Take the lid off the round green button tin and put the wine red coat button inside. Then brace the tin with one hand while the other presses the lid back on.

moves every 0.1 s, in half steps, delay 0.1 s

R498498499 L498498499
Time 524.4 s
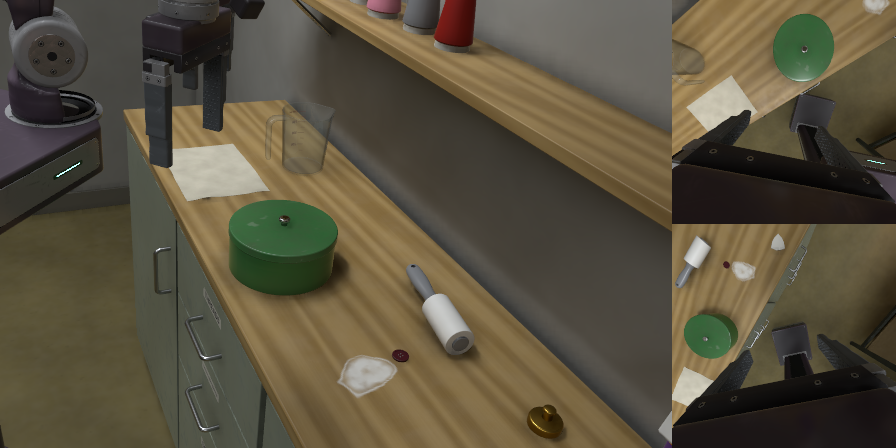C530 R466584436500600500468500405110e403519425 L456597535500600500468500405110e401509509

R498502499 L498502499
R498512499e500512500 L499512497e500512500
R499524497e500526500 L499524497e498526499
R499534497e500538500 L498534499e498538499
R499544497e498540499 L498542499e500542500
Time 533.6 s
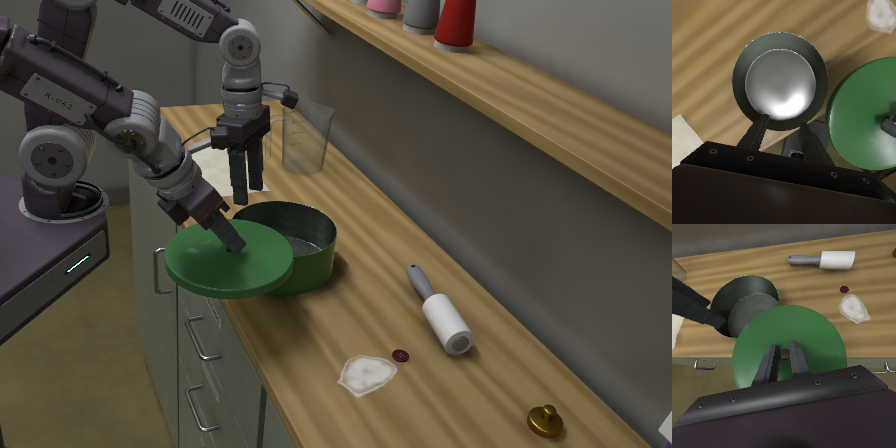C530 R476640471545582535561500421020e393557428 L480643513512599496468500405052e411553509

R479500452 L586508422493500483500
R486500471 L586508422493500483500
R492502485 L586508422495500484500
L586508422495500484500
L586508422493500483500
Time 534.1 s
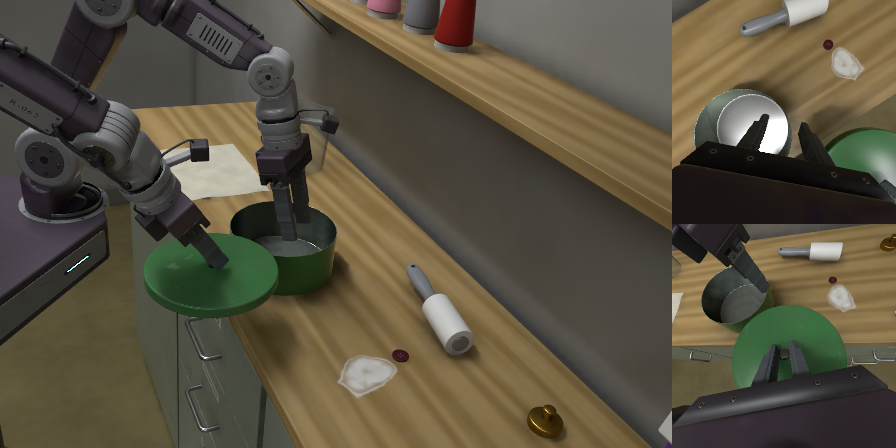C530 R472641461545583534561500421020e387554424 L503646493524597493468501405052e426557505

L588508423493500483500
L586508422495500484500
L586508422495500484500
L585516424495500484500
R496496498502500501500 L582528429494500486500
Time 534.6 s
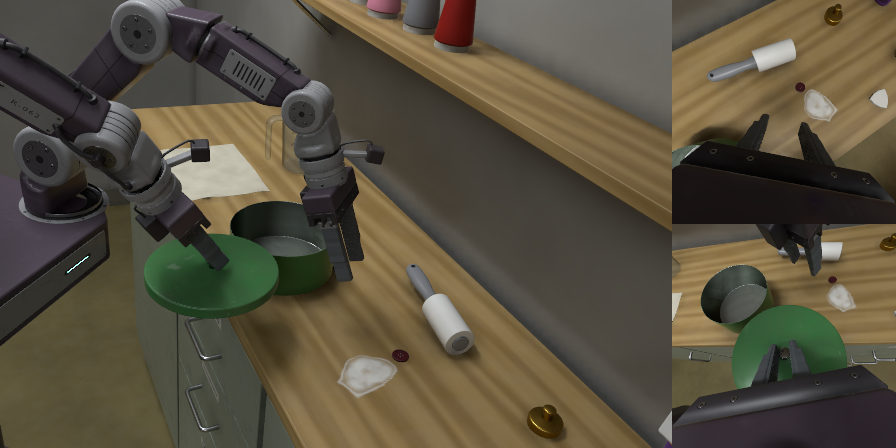C530 R472641461545583534561500421020e387554424 L526649472536593489468501405052e441566497

L571550442495500488500
L557570457496500489500
L542576474497500492500
R497498501 L529570487
L524554492
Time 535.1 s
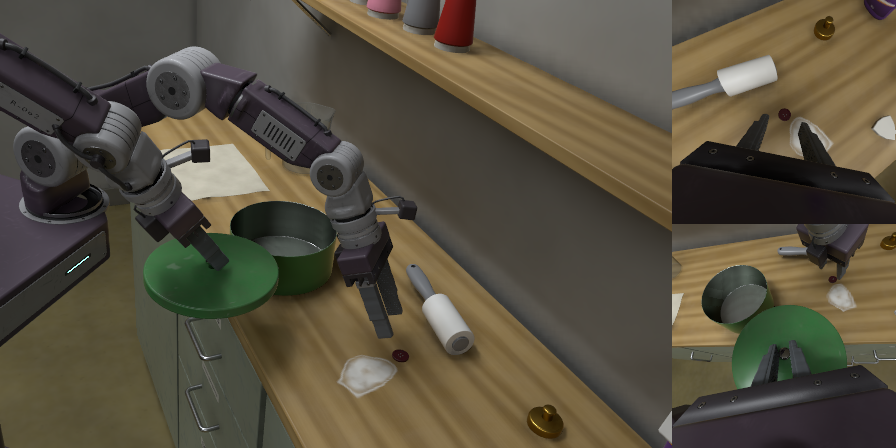C530 R472641461544583535561500421020e387554424 L542665460542590486469500405052e455583489

L523538494
L519524494
L512514495
L506506496
hold
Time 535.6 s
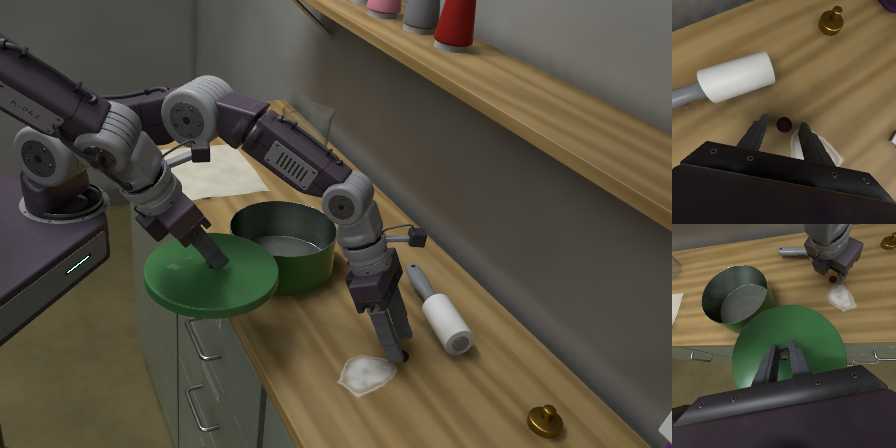C530 R472641461544583535561500421020e387554424 L547674458543589486469500405052e460593487

L500498500
hold
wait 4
R497498501 L496496500
hold
hold
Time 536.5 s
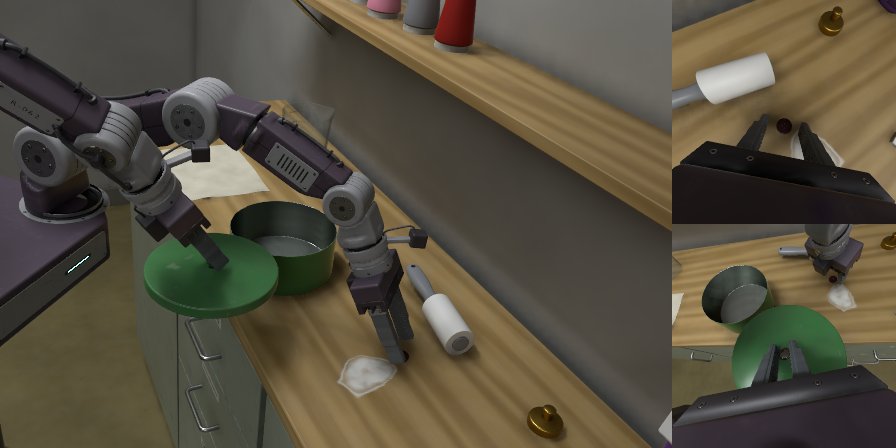C530 R472641461544583535561500421020e387554424 L548674458543589486469500405052e460593487

hold
L498500499
L497502496
L500504496
L504506497
L505506498
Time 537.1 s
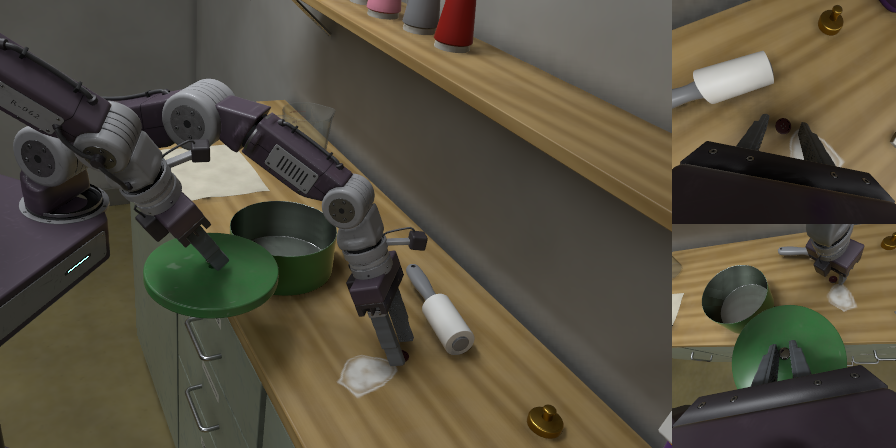C530 R472641462544583535561500421020e387554424 L548675457543589486469500405052e461594487

L505506498
L505506498
L506506496
L506508496
L498500499
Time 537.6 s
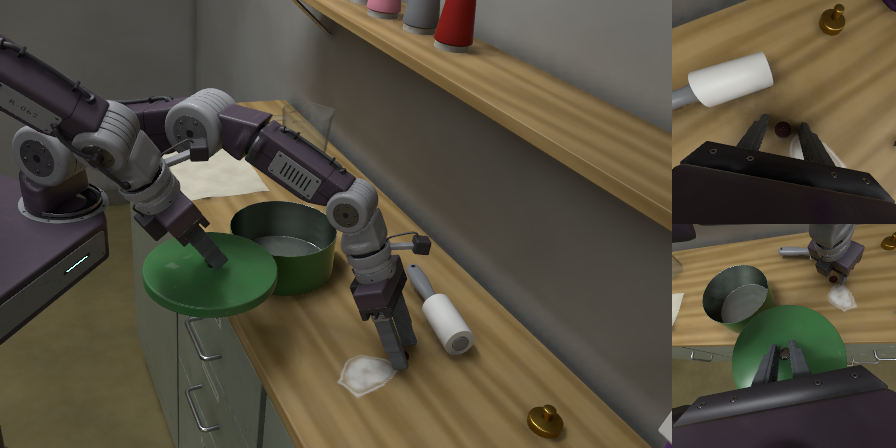C530 R471641462544583535561500421020e387554424 L549676457543589486469500405052e462597486

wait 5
L497498501
hold
L497496501
hold
L498496499
hold
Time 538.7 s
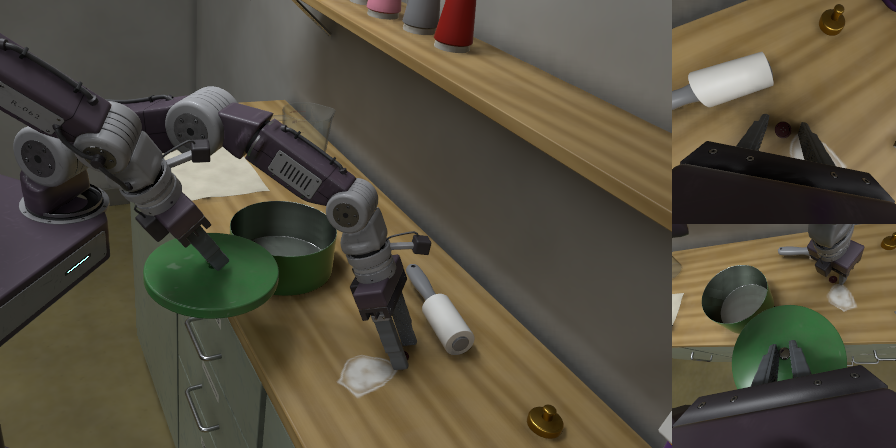C530 R472641462544583535561500421020e387554424 L549676457543589486469500405052e462596486

L496498498500500500460
L496498498500500500460
L498498499500500500460
L497498501500500500473
L497498501
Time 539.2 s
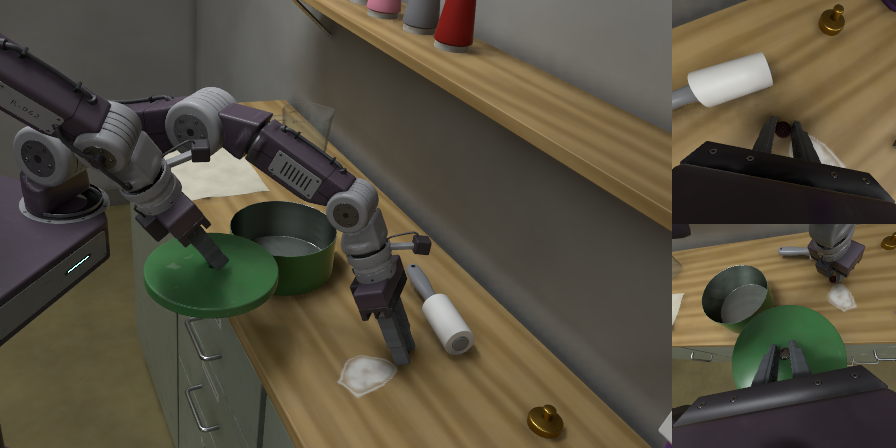C530 R472641462544583535561500421020e387554424 L549676457543589486469500405026e462597486

hold
hold
L493480501
L489458504
L482434505
L476420508
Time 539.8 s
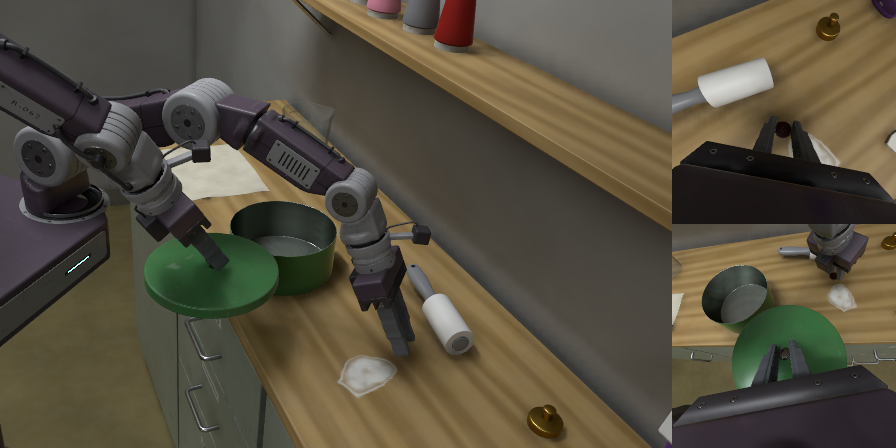C530 R472641462544583535561501421020e387554424 L548670458543589486469500405026e461593487

L467408517500498500500
L454408529500496500500
L439424546500492500500
L429446563500488500500
L421470574502484501500
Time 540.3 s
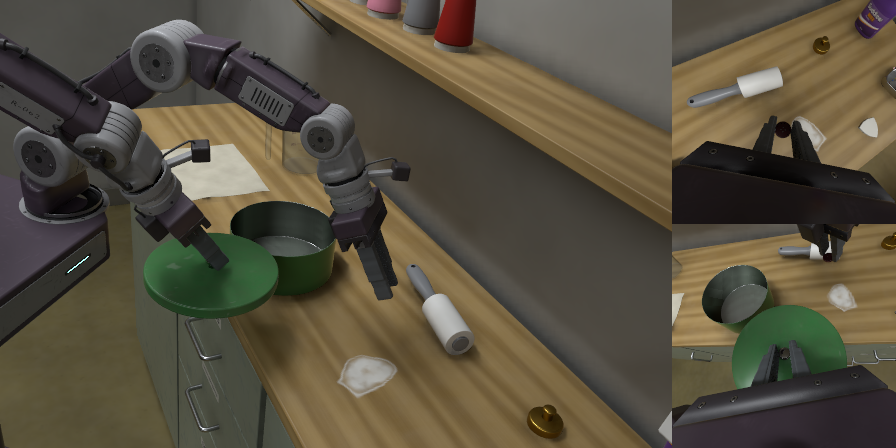C530 R472641462544583535561501421020e387554424 L537649466545588487473500404026e449574492

L418490580502482501500
L417498582500482500500
L417500582500482500500
L417500582502482501500
L417498582503482499500
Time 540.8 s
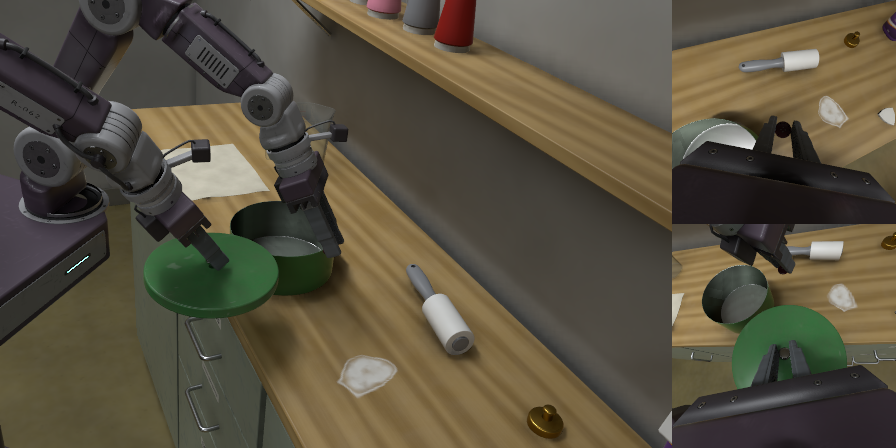C530 R472641462544583535561501421020e387554424 L515646487548587493488499401026e429559501

L419498582503482499500
L419502582502482501500
L421512582500482500500
L430526577500484500500
L462558559502488501500
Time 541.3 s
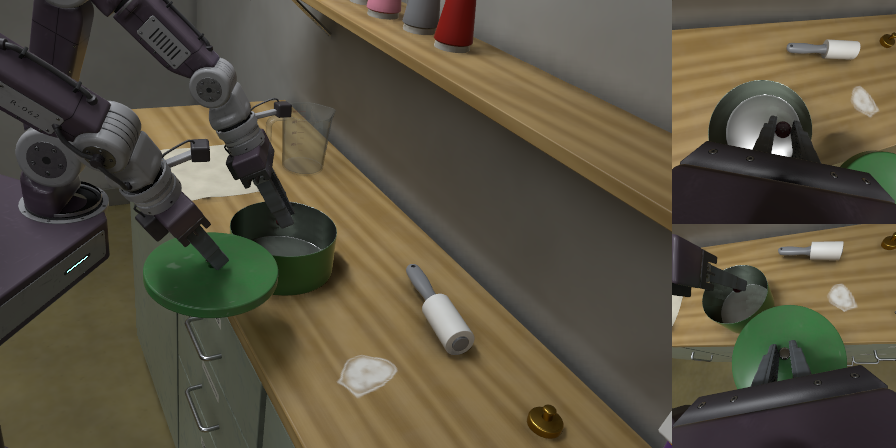C530 R472641462544583535561501421020e387554424 L495648508550586501503499400026e410553507

L495586538502492501500
L515590519
L521578511
L518562504
L513546502
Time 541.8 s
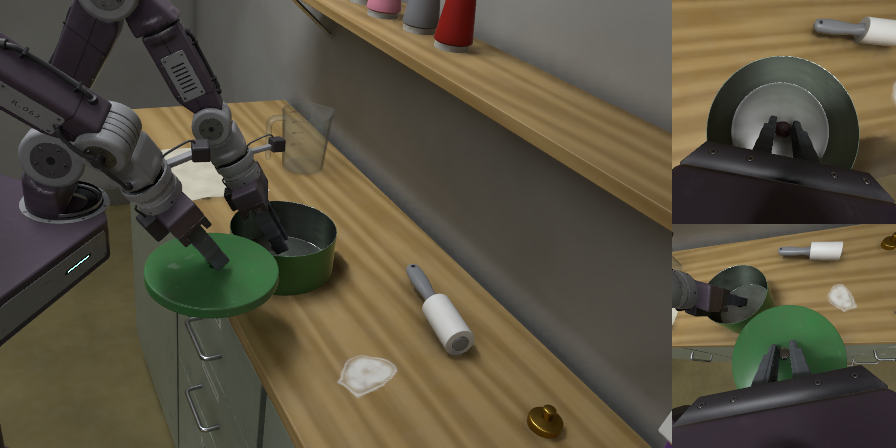C530 R472641462544583535561500421020e387554424 L495668516549587504508500400026e423556509

L507528499
L503516499
hold
hold
L498500499
